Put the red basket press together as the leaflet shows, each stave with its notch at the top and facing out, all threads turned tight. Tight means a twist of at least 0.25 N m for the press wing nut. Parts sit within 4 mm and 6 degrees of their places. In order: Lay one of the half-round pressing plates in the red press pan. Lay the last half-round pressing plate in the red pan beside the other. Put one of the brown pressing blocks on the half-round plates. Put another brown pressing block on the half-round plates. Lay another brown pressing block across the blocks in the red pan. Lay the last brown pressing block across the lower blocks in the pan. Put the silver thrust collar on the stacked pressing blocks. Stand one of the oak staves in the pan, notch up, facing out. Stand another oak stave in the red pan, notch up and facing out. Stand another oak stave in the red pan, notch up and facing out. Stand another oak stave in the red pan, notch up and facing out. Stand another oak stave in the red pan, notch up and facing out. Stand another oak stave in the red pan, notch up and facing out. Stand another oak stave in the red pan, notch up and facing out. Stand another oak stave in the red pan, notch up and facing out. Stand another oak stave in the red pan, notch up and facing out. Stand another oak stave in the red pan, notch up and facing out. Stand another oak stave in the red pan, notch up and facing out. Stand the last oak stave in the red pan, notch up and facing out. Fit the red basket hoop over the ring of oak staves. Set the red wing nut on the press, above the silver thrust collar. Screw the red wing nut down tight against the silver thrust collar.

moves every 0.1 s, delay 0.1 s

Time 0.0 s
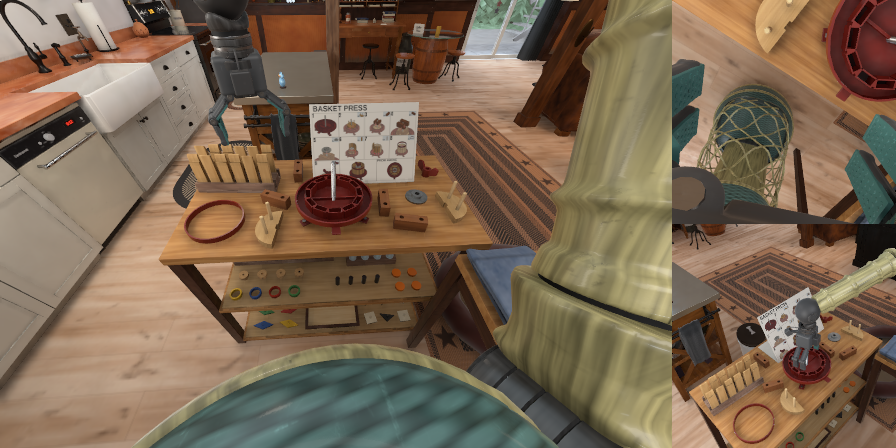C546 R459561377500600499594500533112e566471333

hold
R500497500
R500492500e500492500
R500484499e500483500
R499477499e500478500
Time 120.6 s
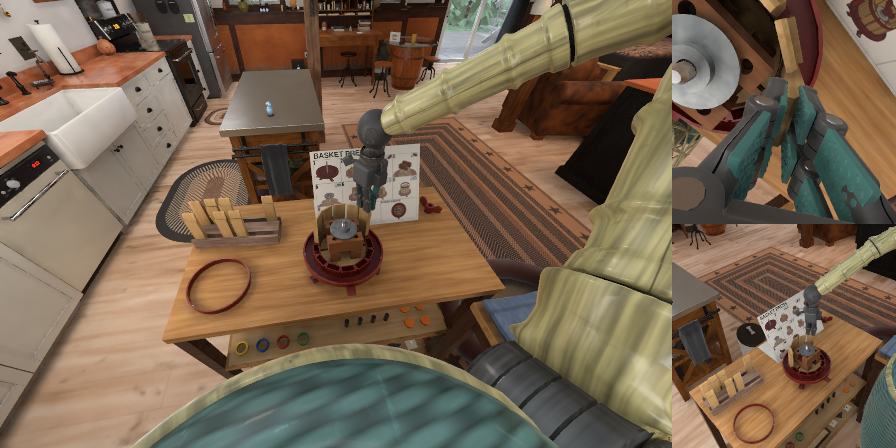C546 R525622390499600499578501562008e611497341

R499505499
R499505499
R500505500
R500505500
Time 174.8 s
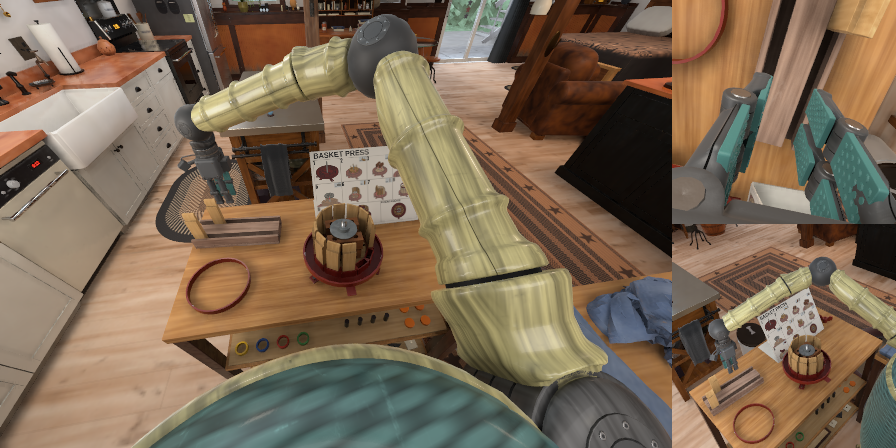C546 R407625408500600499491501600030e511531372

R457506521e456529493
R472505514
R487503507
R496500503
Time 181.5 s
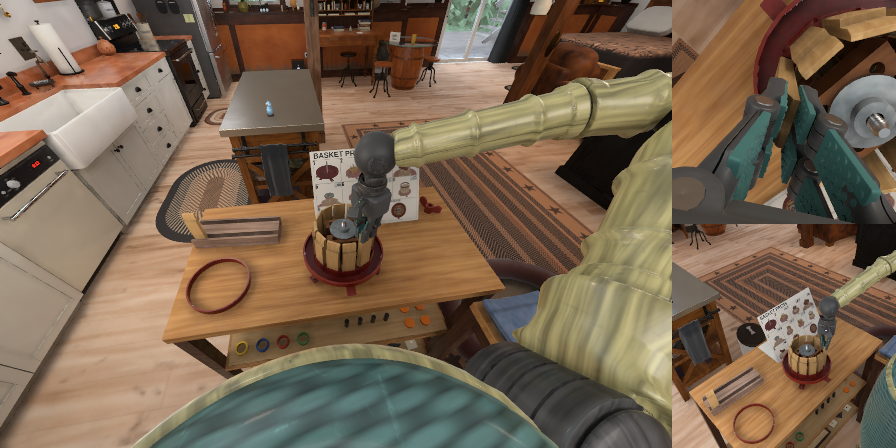C546 R521621360501600499439501579008e636532345

R498503502500499500500
R499503500
R499504500
R499505500
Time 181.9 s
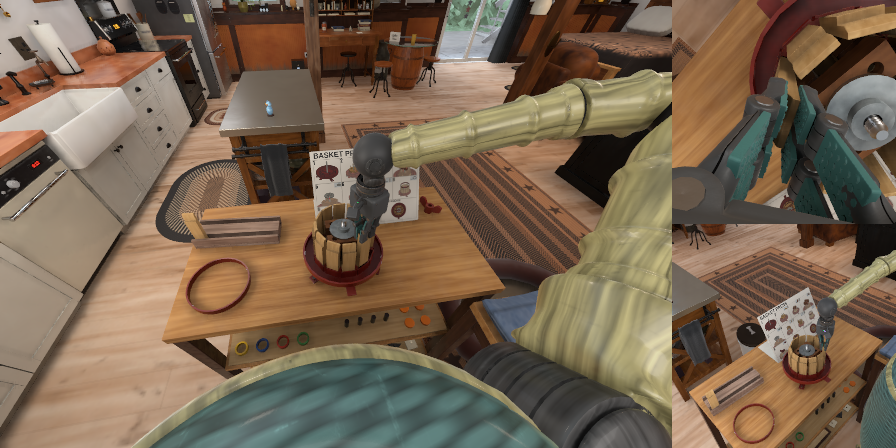C546 R521623361501600499438501578008e635532346

R499506500
R500506499
R500505499
R500504500
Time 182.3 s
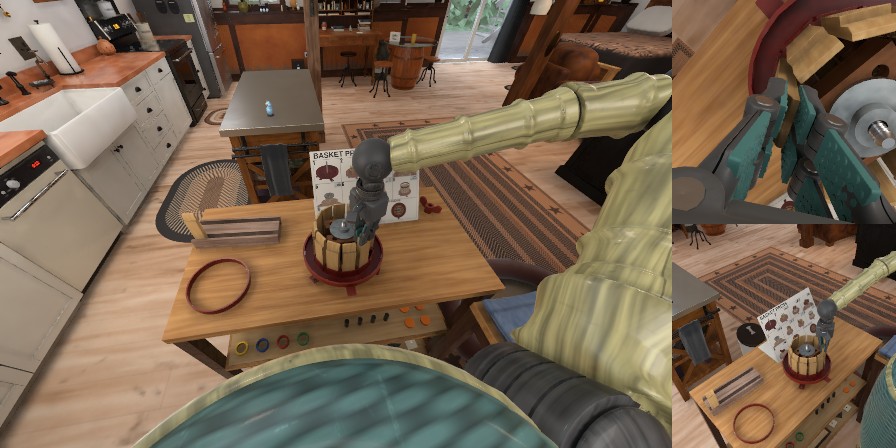C546 R521625361500600499438501578008e635532347

R499505500
R499505500
R499505499e500506503
R500505499e501506502
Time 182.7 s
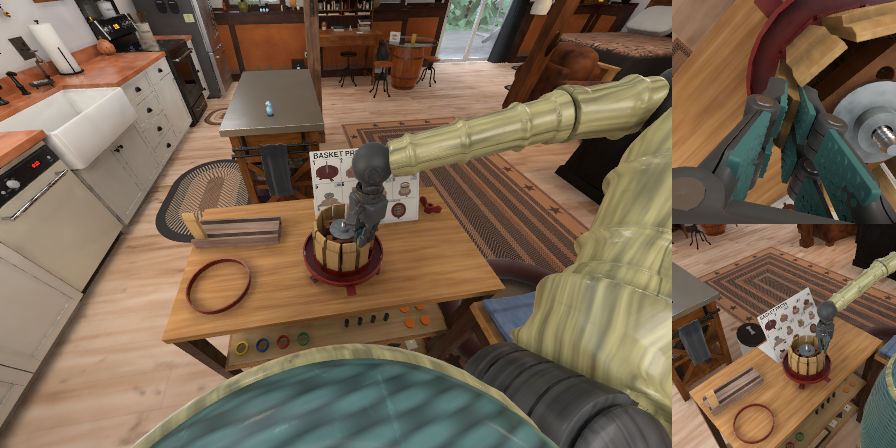C546 R521628361501600499438501578008e634534348

R500506500
R499505500
R499505499
R500505499
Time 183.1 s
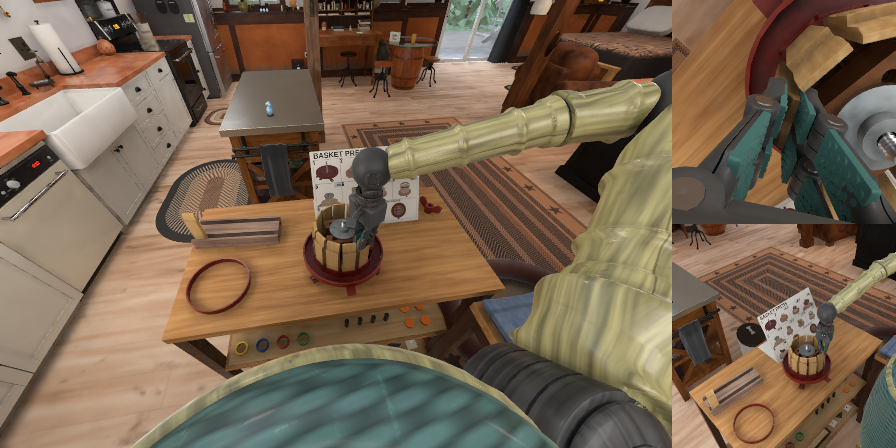C546 R521631361501600499438501578008e634535349

R500505499
R500506500
R499500500
hold
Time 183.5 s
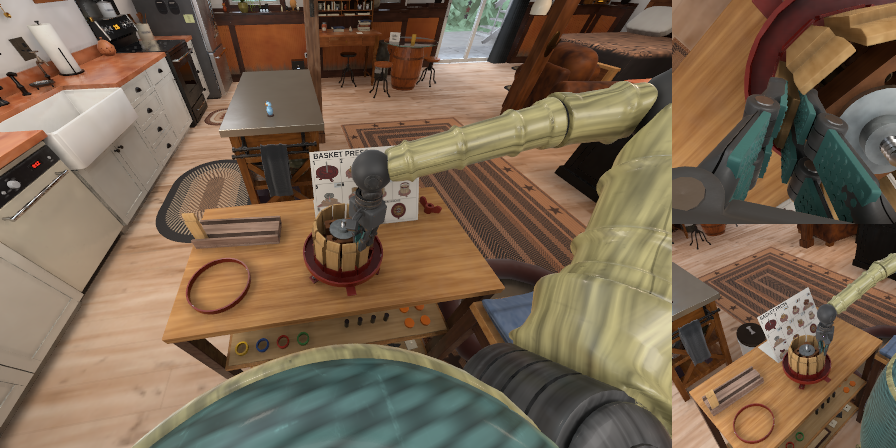C546 R521631361501600499438501578008e634535349

hold
hold
R500500499
hold
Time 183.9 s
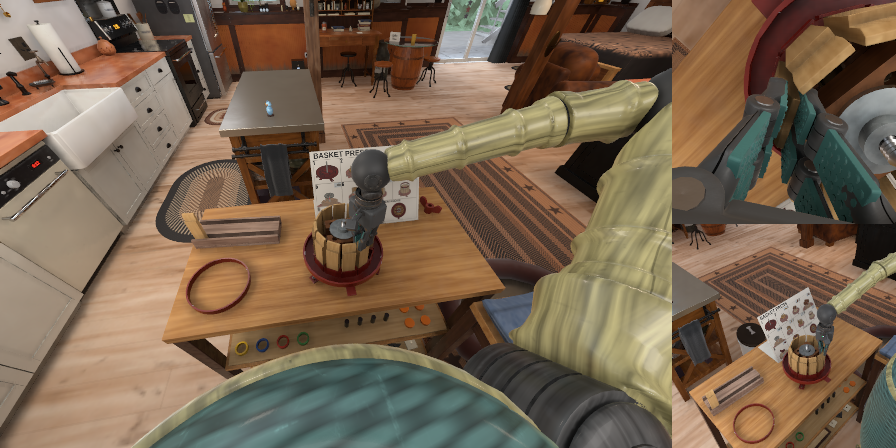C546 R521631361501600499438501578008e634535349

R500500500500500500514
hold
hold
hold
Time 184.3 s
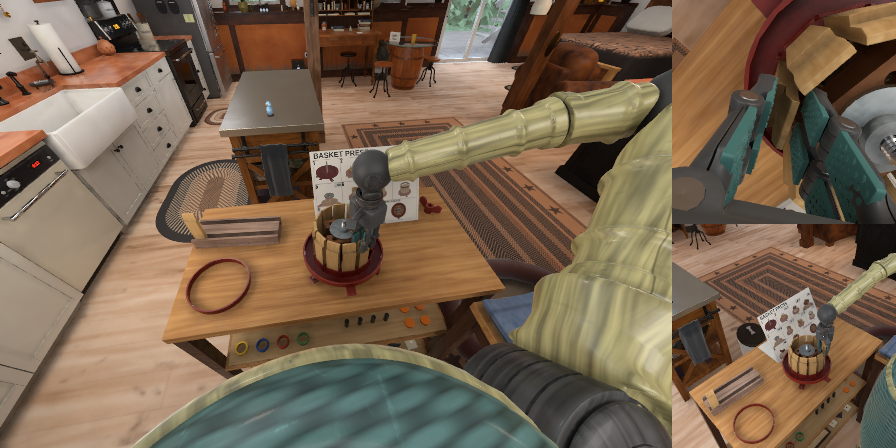C546 R521631361500600499438501578022e634535349

R499494500
R499486499
R493474501
R482461505500501500500e488480501
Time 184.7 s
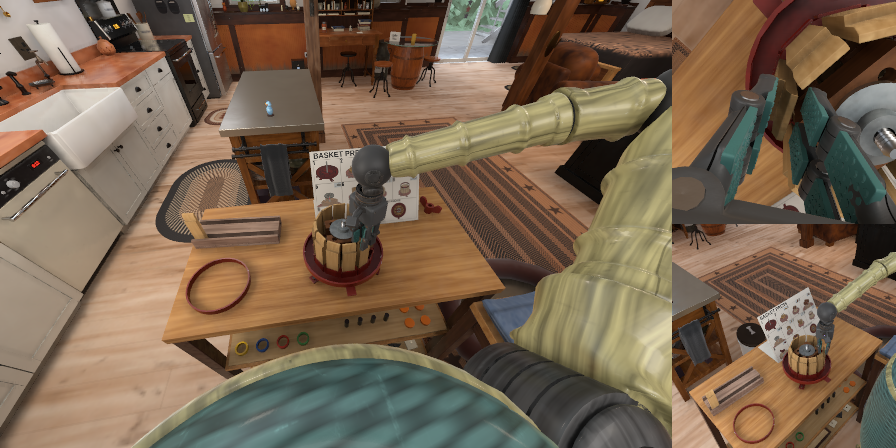C546 R520625361500600499438501578022e633532348

R467462509499503500508e471474511
R451476512499506500500e451470522
R440491514500508500500e438473529
R438501515500508500500e434480529
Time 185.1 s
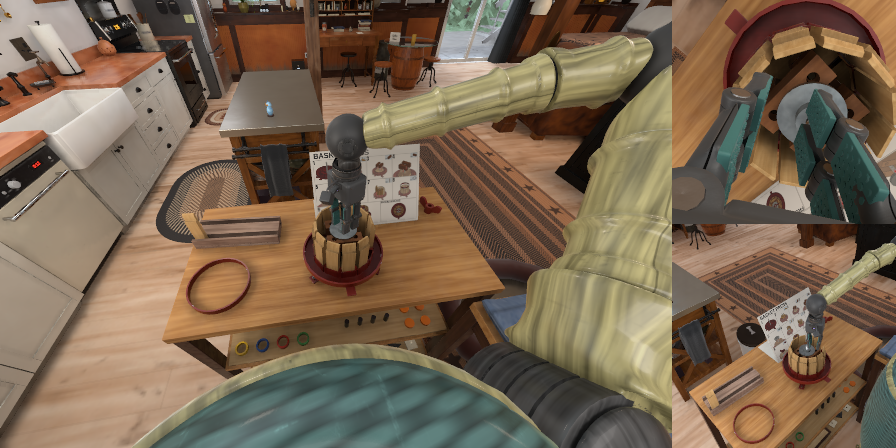C546 R501614366501600499444502583030e615520356

R438506515500508501500e434487527
R438508514500508501500e435492525
R437508515501507501500e436496522
R436508516501507501500e436499519
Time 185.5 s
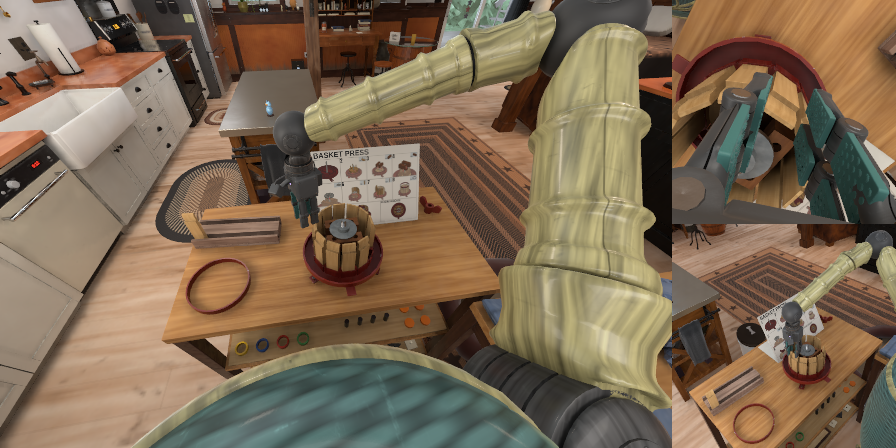C546 R471617374501600499455502589030e585515367

R437507515500507501500e438501515
R438507515500507501500e439503512
R438508515501508501500e440507510
R437508516501508501500e440509507
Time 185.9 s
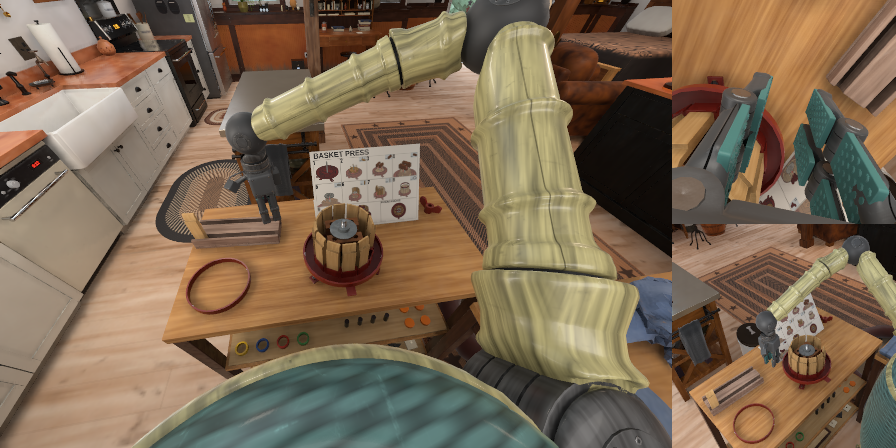C546 R444620381501600498466502594030e558517373

R438508516501507501500e442510504
R438508516501507501500e442513503
R438507516501508501500e442515500
R438508515501508501500e443518498
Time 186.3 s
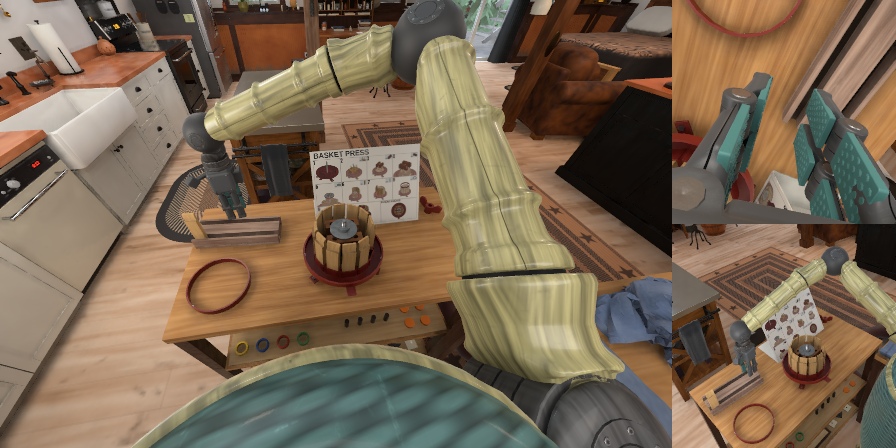C546 R421623387501600498475502597030e532522374

R438508515501507501500e442520495
R437508516501507501500e441521492
R439508516501508501500e443525490
R442508515501507501500
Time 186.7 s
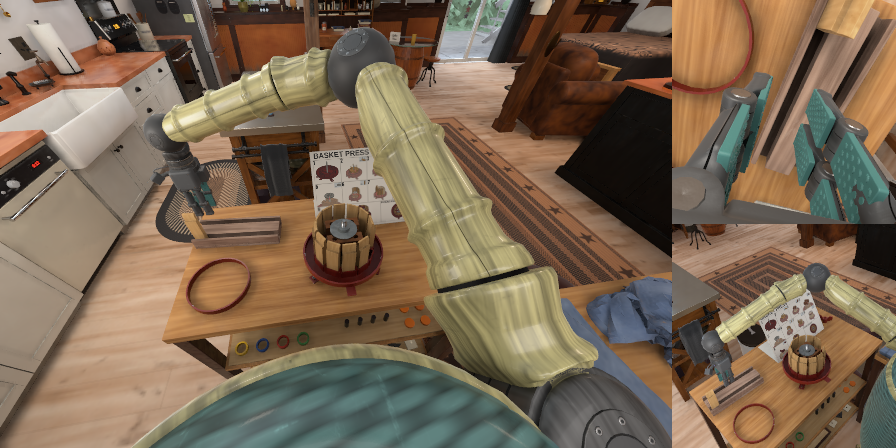C546 R394626394501600498486502599030e506533371

R453506512502506501500
R467504509502504501500
R483502505501502501500
R494501503501501501500
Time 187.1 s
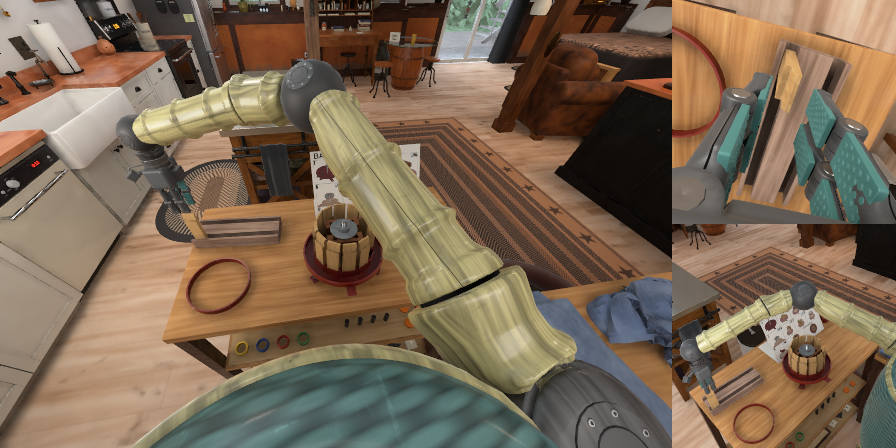C546 R379628398500600498492502600030e491540366

hold
R501500501
hold
R500504501
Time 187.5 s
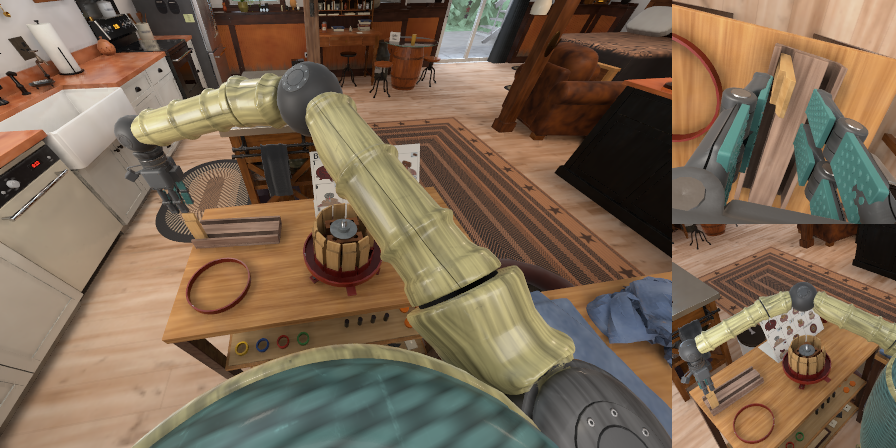C546 R379628398500600499492501600030e490539366

R500512501
R500521500e499512503
R500527500501500501500e499515505
R500525500e499513504
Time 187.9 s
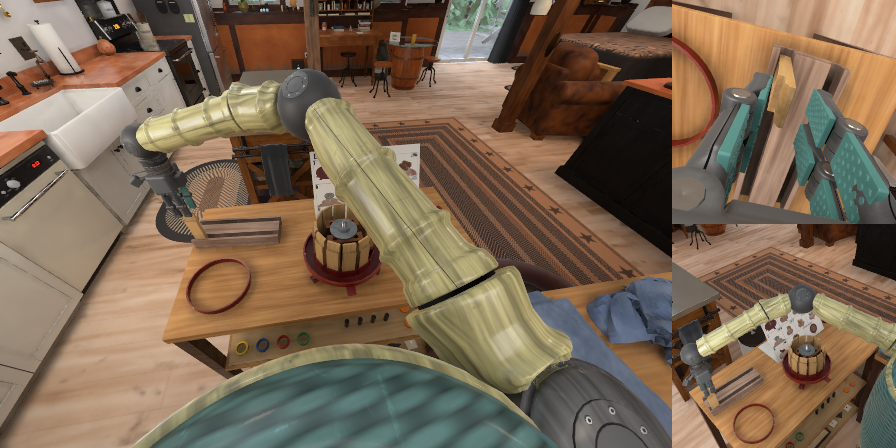C546 R379636399499600500492500600030e490544367

R500516500
R499508499500500500470
hold
hold
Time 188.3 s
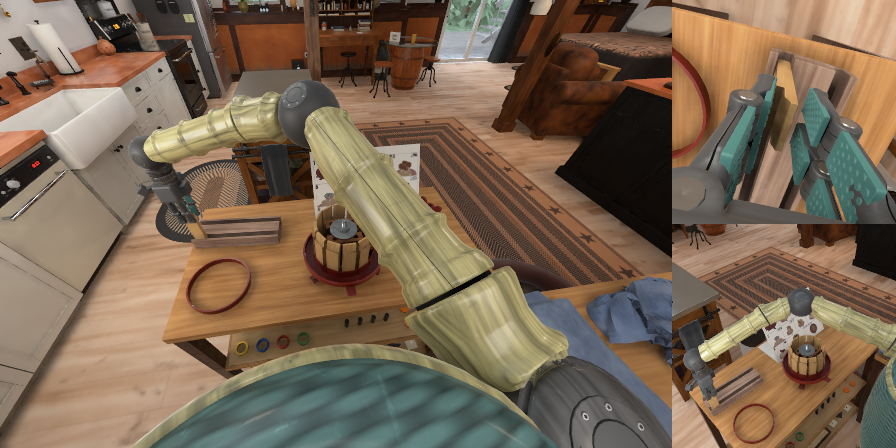C546 R378641398499600500492500600008e489547368

hold
R501495500
R501486500
R500471500
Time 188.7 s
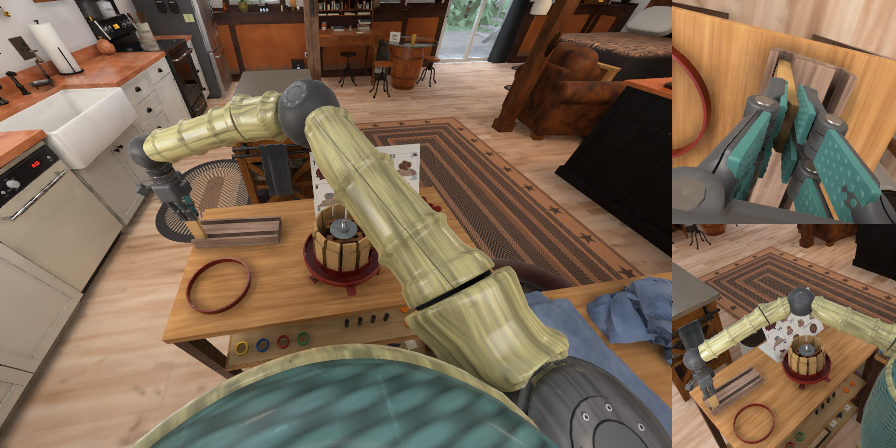C546 R379637399499600500492500600008e490545367

R500455499e505479496
R507445498500499500500e514472498
R521445496500496500500e526465501
R537455493499493500500e540465506
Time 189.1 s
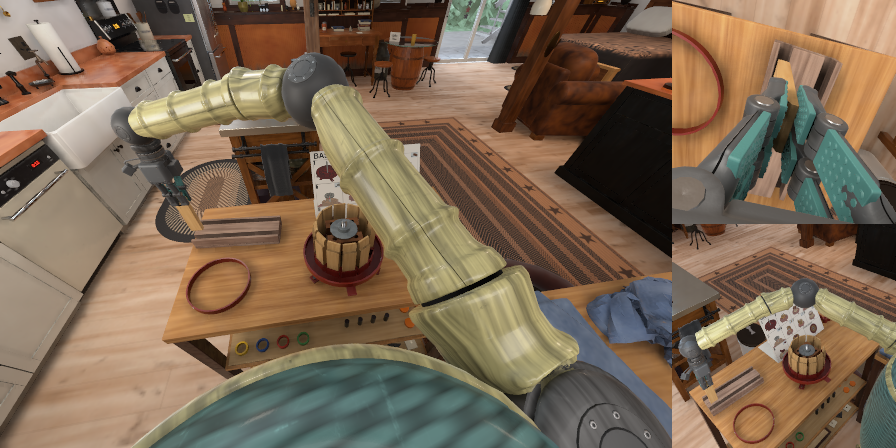C546 R383617398499600501490499599008e496532367

R552471490499490499500e553471511
R560482489499487499500e561475512
R562486488499486499500e563478510
R563487488499487499500e563482507
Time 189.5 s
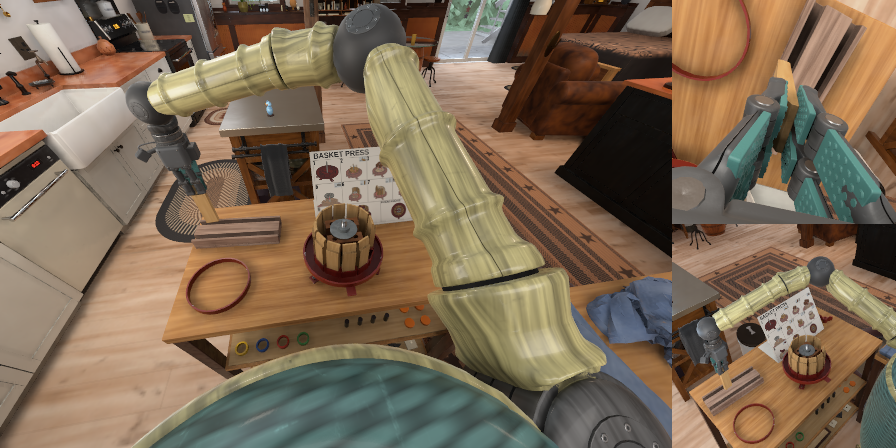C546 R407607393499600501472499596008e522520371

R563487488499487499500e563486505
R563487488499487499500e563488502
R563487488499487499500e562490499
R563487488499487499500e562493497
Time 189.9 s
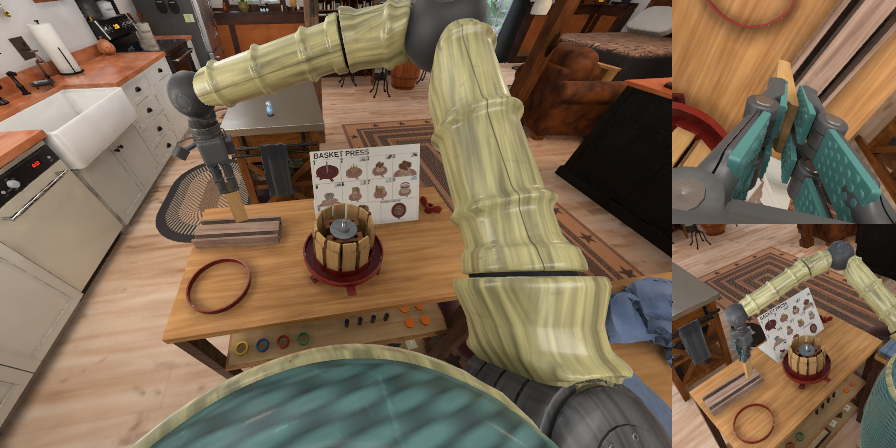C546 R433601387498600500454499589008e549514371

R563487488499486498500e563496495
R563488488500486498500e563498492
R563488488500487499500e564501489
R563487488499487499500e564503487
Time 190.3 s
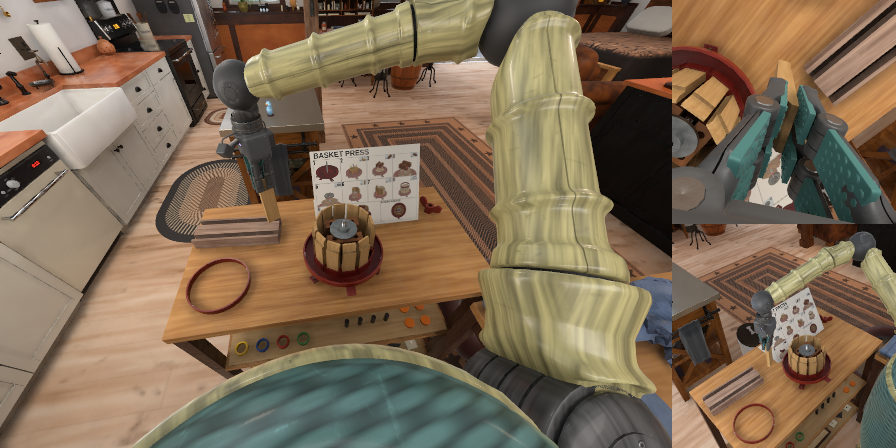C546 R464595381499600501436499577008e578513368

R563486488499487499500e564506484
R563487488499487499500e563509481
R562487488499487498500e562512478
R563487488499486498500e561515476
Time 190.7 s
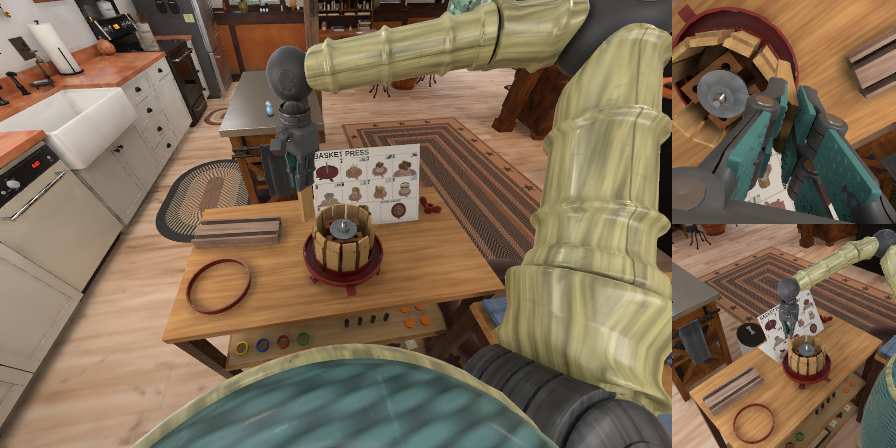C546 R487589377499600500424499564008e606517359

R563487488500486499500e561519473
R563487488500487499500e560522470
R563488487499487498500e557525468
R558497488499488498500e551530470
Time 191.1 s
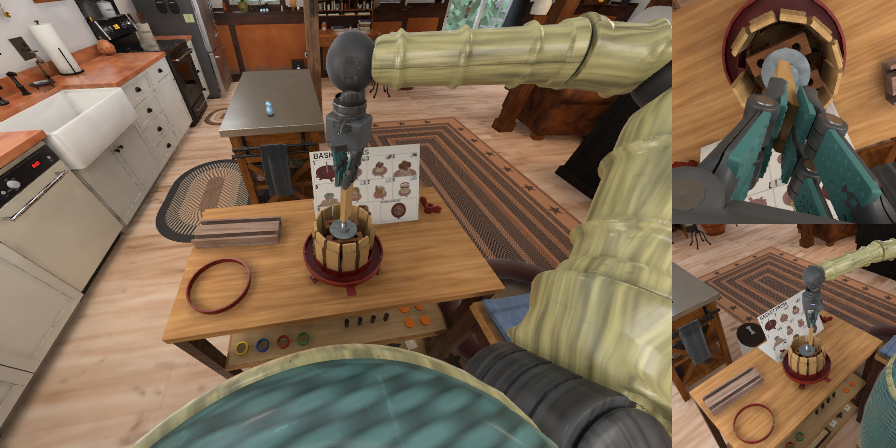C546 R515584371499600500412499548008e632526346

R551515490500489499500
R536537494500492499500
R517554498
R502562500
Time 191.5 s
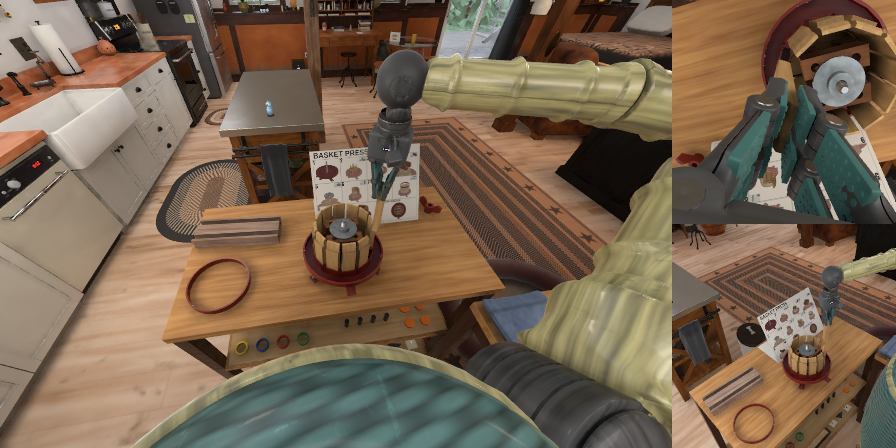C546 R530601368499600500407499537008e646540338

R498561500e499520509
R499550499500500500500e500519508
R500535499
R500519499
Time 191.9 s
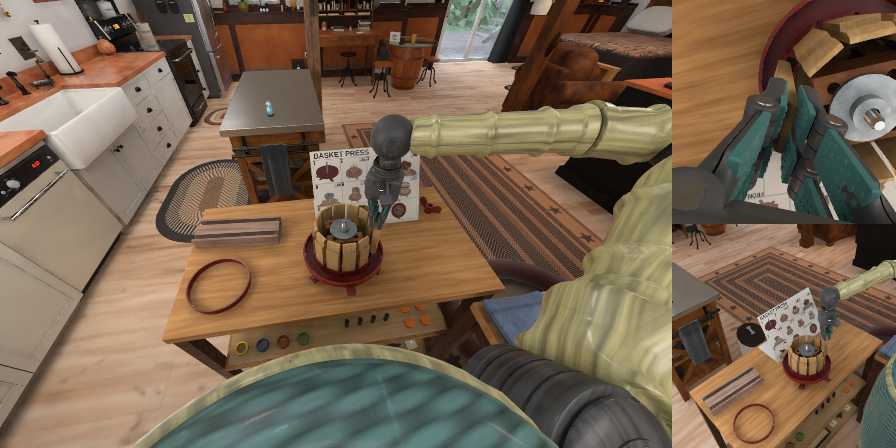C546 R530619368500600500407500537008e646547341

hold
hold
R500499500
hold
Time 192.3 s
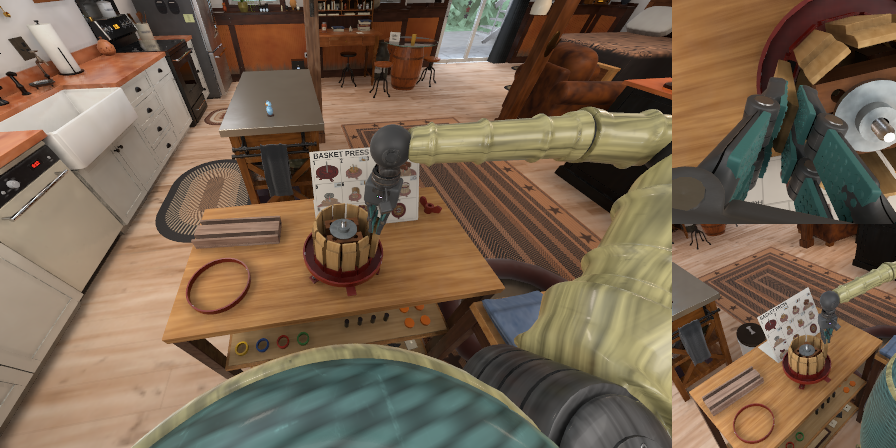C546 R530621368500600500407500537008e646548342

hold
hold
R498500499
hold
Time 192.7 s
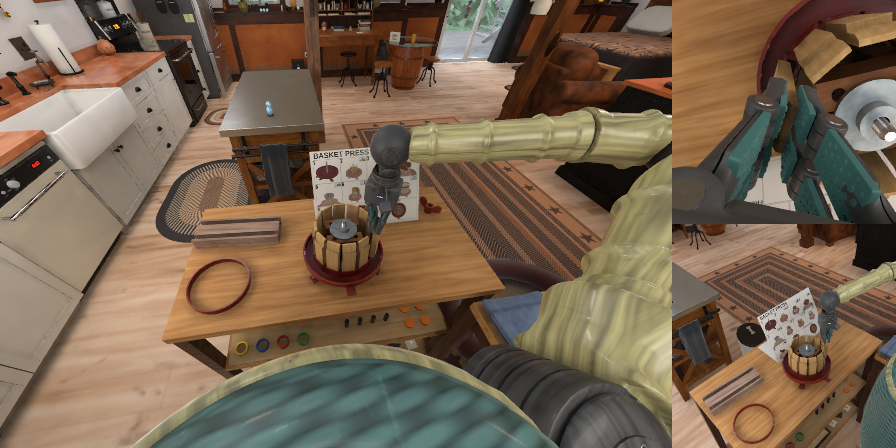C546 R530621368500600500407500537008e646547342

hold
hold
R499499500
R497499501
R495500501
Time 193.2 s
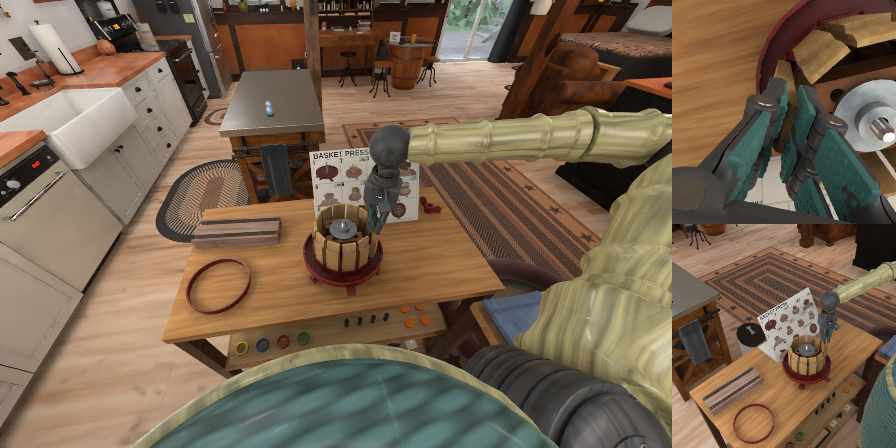C546 R529621368500600500407500537008e645547342

R494501501
R494501502500499500500
R495500502
R497502500
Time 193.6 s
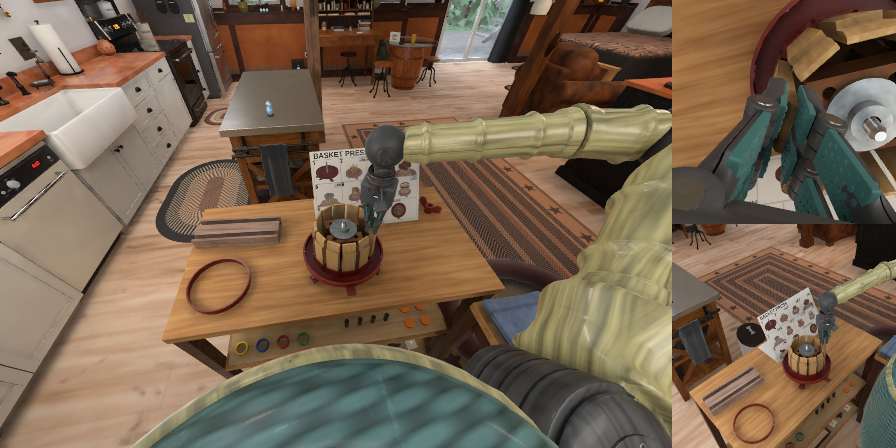C546 R527622369500600500407500537008e643546344

R499503499
R500504499
R500505500
R499506500
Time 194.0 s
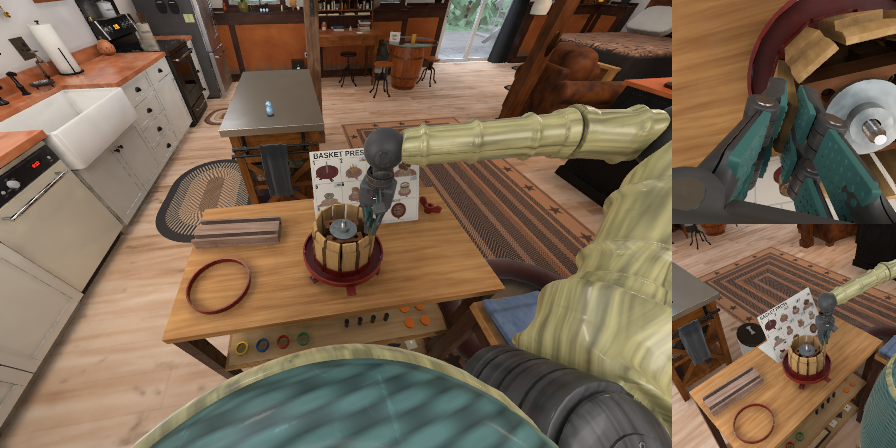C546 R527624369500600500407500537008e643546344

R499506500
R500506500
R500505500
R500499500500500500500
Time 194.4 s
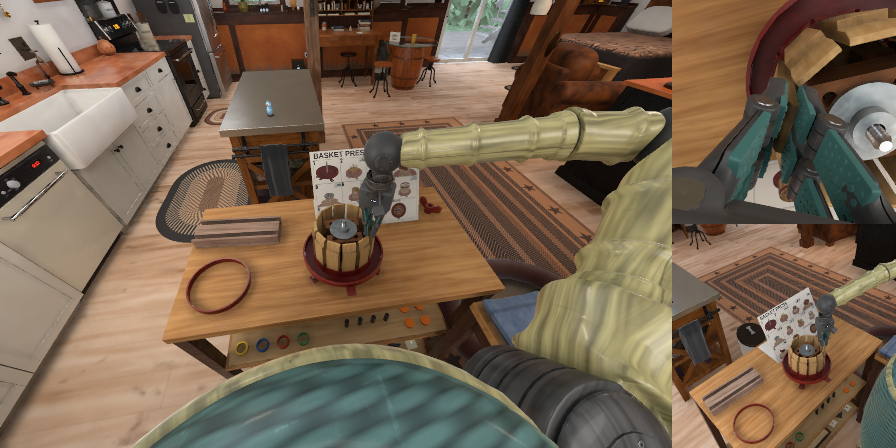C546 R527626369499600499407500537008e643547345

R499498500
hold
hold
hold
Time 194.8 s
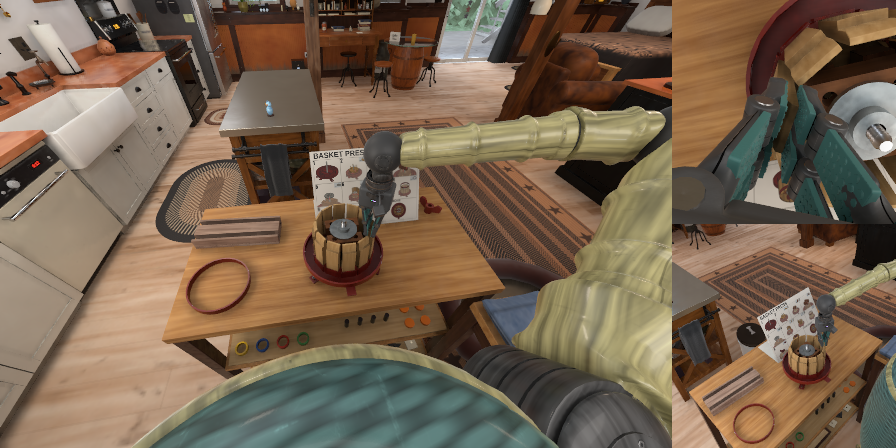C546 R527625369500600499407500537008e643547345

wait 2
R500501499
R500502499
R499502500
R499502500
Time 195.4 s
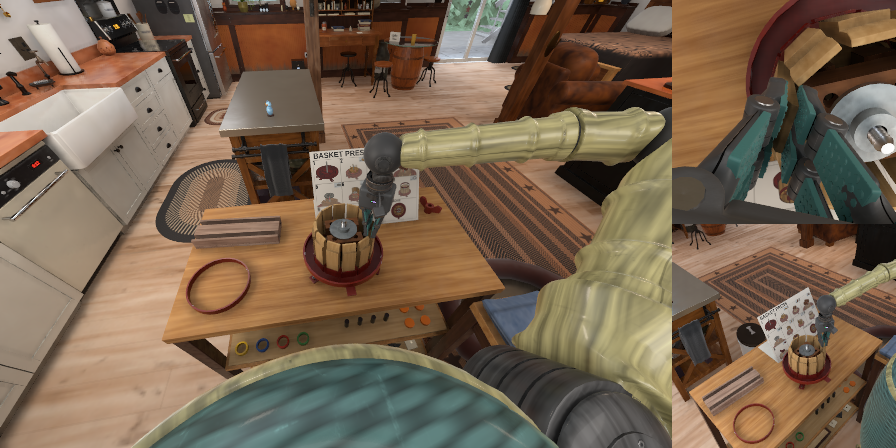C546 R527626369499600499407500537008e643547345

R499503500
R500503499501500500500
R500502500
R500502500
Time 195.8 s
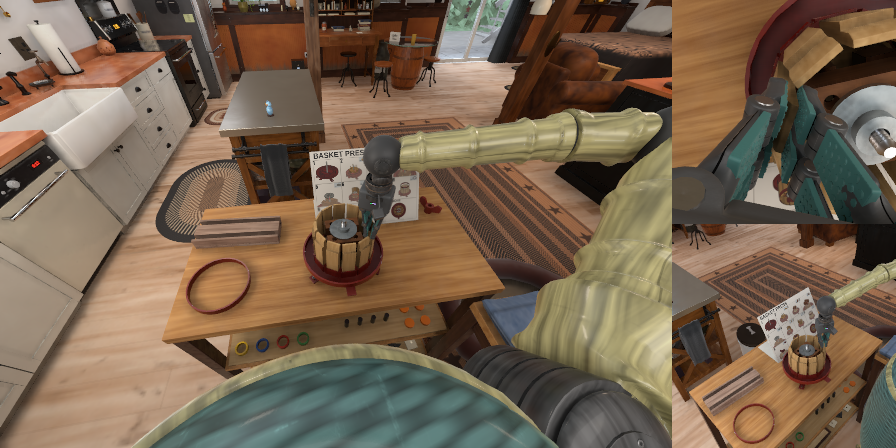C546 R527627369499600499407500537008e643547345

R499503500
R499503500
R499502500
R500502500
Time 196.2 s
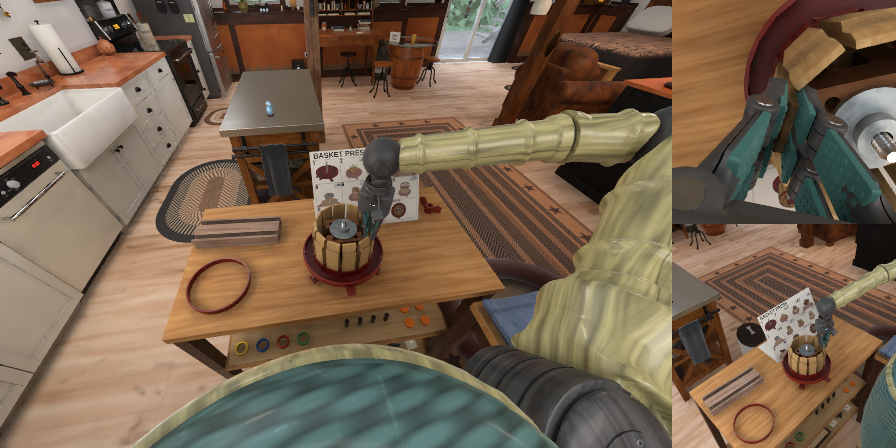C546 R527629369500600499407500537008e642547346

R500503500
R500503500
R499502500
R499502500
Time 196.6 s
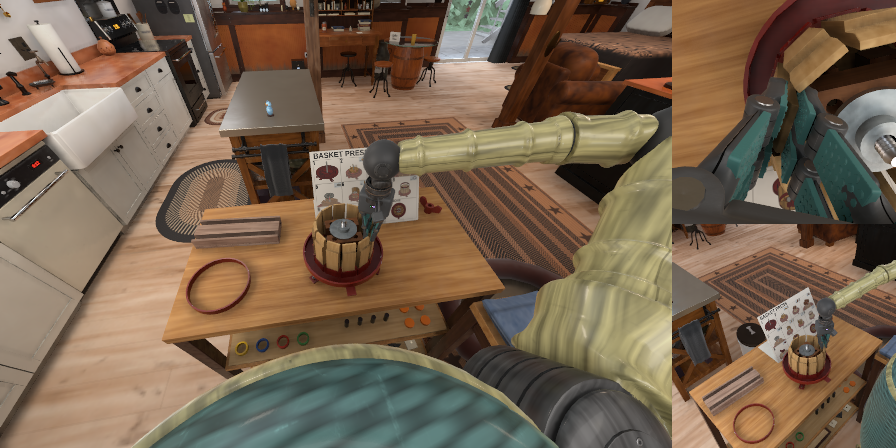C546 R527630369499600499407500537008e642548346

R499502500
R500502500
R500503500
R499503500
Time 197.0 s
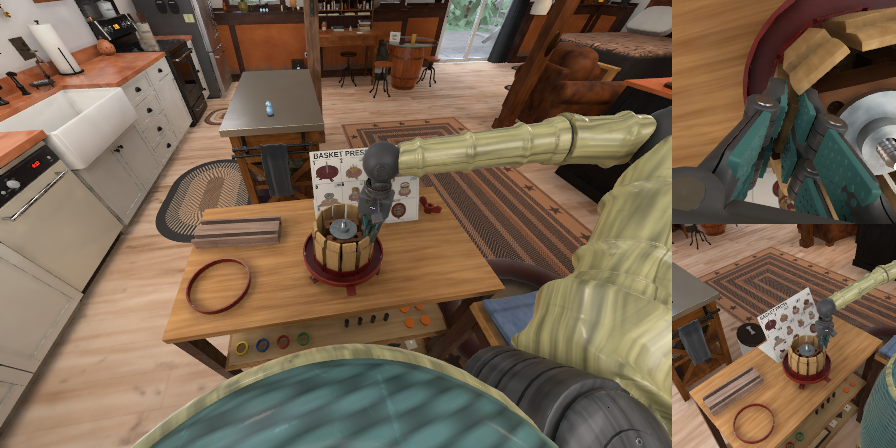C546 R527631369499600499407500537008e642548346

R499502500
R499503500
hold
R500502500
hold
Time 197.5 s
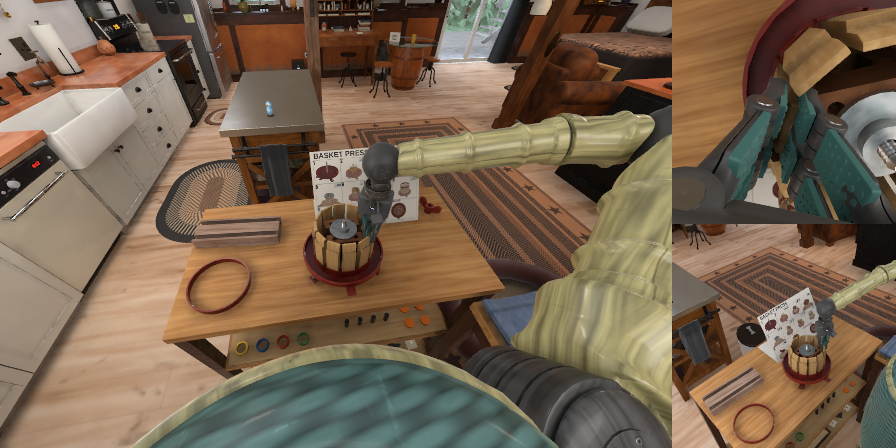C546 R527631369500600499407500537008e642548346

R499503500
hold
R500502501
R500502500
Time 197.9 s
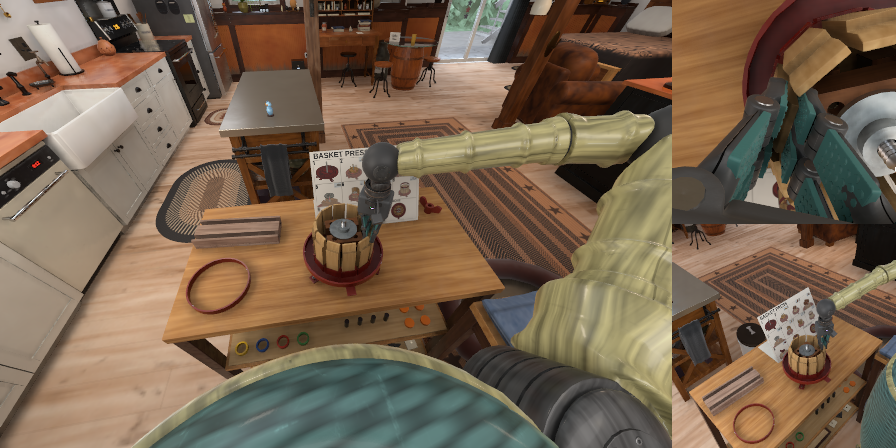C546 R527631369500600499407500537008e642548346

R501502499
hold
R499503499
R498503499
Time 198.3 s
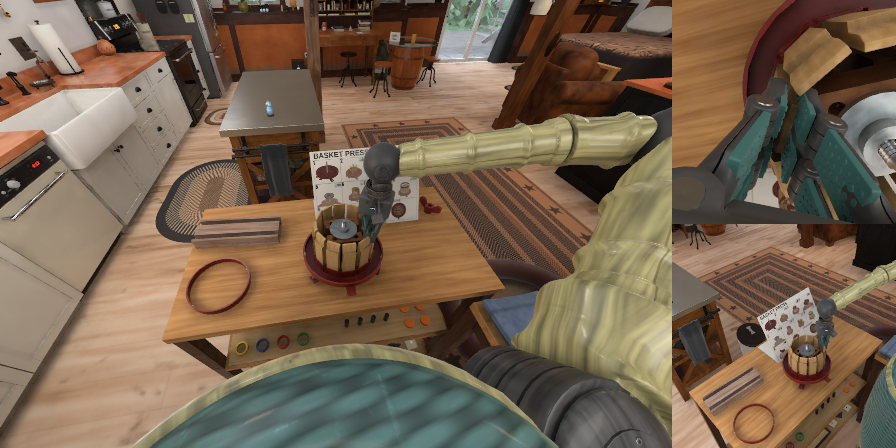C546 R527631369499600500407499537008e642548346

R498502499
hold
R498503500
R498502501
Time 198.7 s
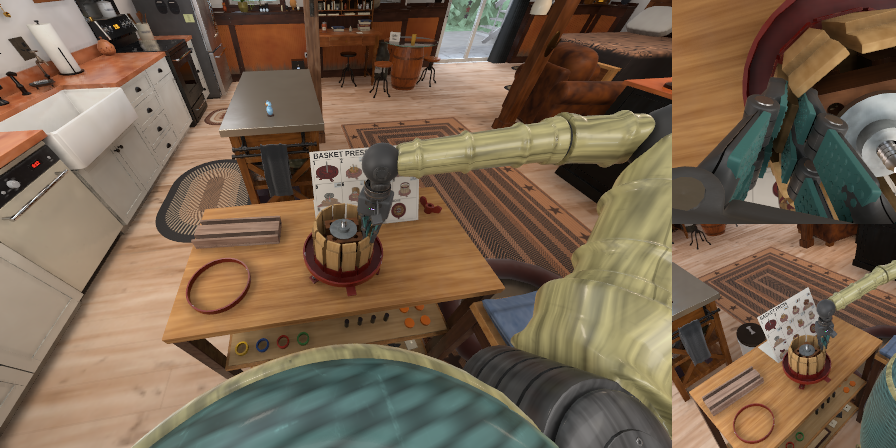C546 R527631369500600500407500537008e641547347

R498502502
R499503502
hold
R500502501
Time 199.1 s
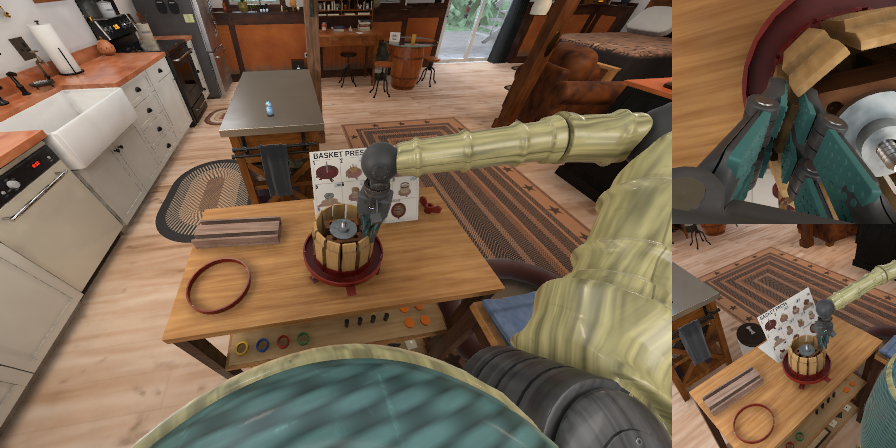C546 R527631370500600499407501537008e641547347

R501502502
hold
R501502500
R502503500
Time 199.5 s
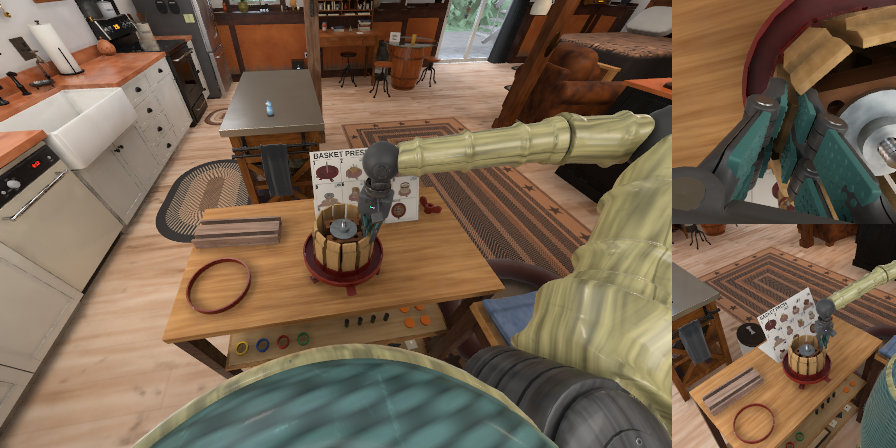C546 R527631370499600498407500537008e642548346

hold
R502502500
R501502499
R501503499
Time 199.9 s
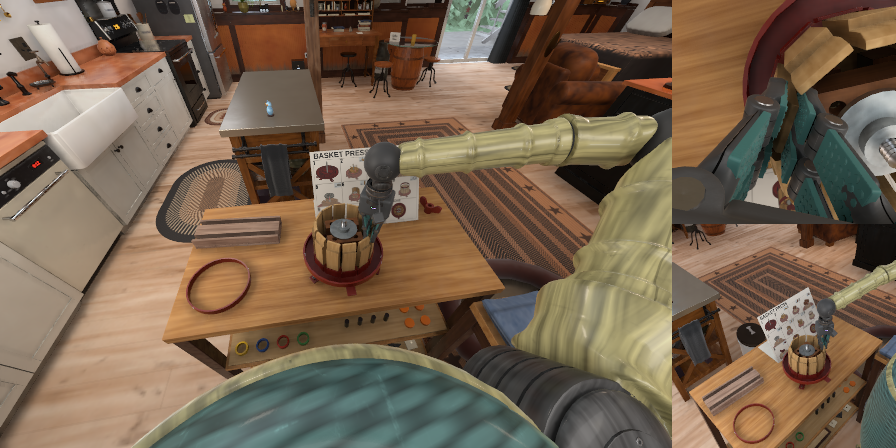C546 R528631369499600499407499537008e643548345

R500503498
hold
R499502498
R499502497
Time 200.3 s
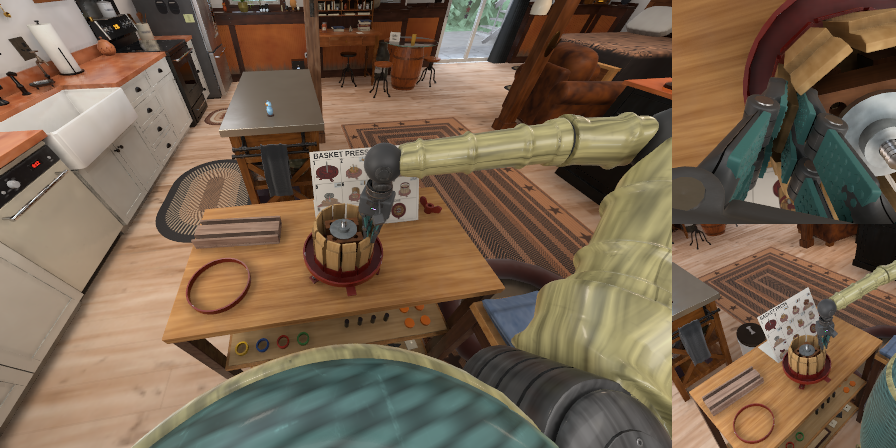C546 R528631369499600500407499537008e643548345

R498503497
hold
R498502498
R497502499
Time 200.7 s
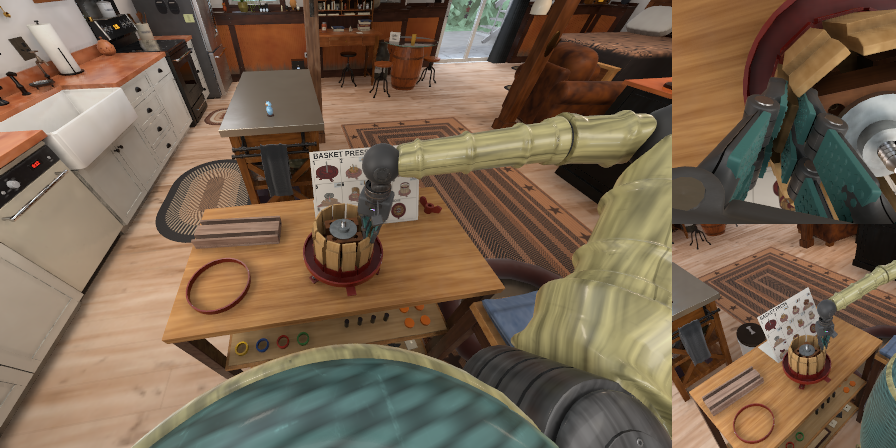C546 R527631369500600501407500537008e642547346

hold
R498503499
R497503500
hold
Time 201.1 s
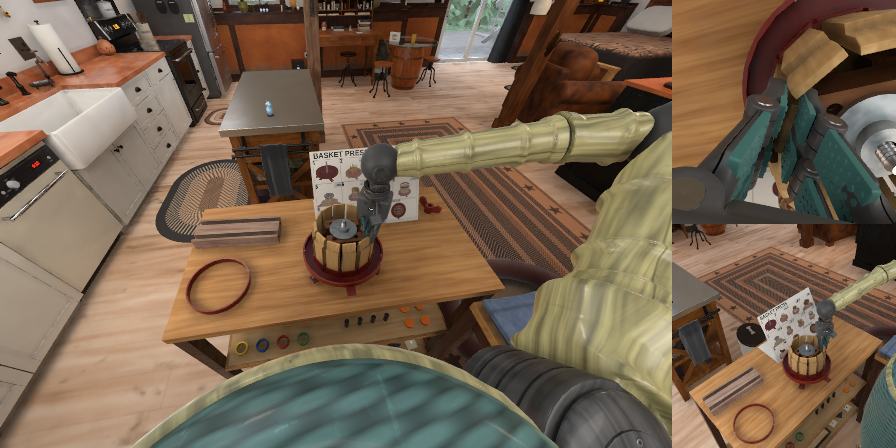C546 R526631369501600500407501537008e641547347

R498502501
R499502502
hold
R499502502
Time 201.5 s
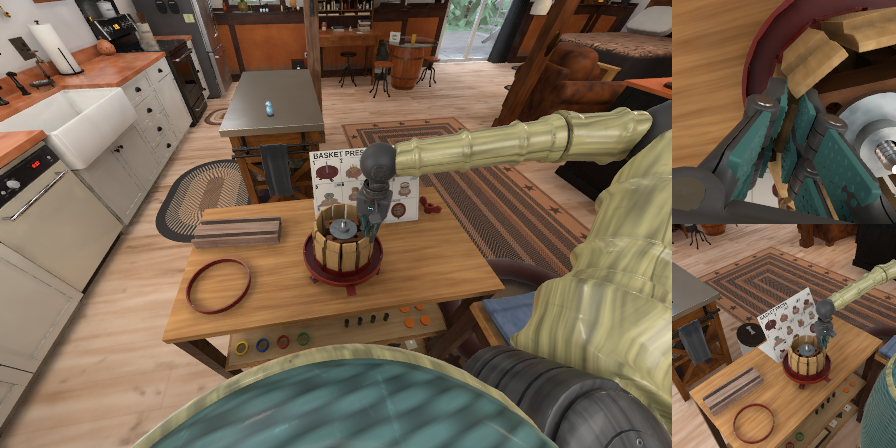C546 R527631369501600499407501537008e641547347

R499502502
R500503502
R501502502
hold
